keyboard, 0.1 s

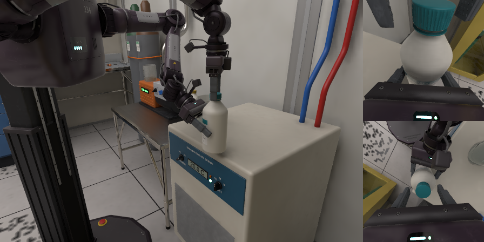R 103 180 697, -1 100 -1, 27 1 96, 70. L 102 302 696, 67 53 -51, -60 0 -80, 82. Camera 1184, -1 36 93, 100 3 0

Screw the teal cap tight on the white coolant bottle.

R> r10 s1 L> x10
